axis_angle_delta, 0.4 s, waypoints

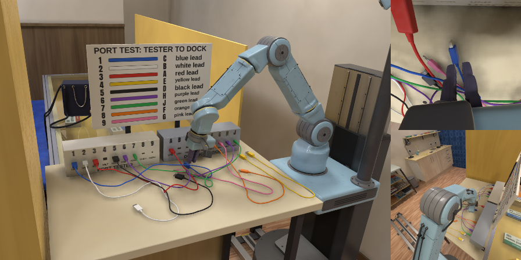R 601 -25 39, 16 -16 -98, -96 -24 -12, 10. Base. Camera 1057 973 599, -39 -84 -38, -91 41 5

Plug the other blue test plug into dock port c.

position: -0.5 0.6 -0.5; rotation: 0.36 -0.93 -0.03 17.0
base: 0.0 0.0 0.0
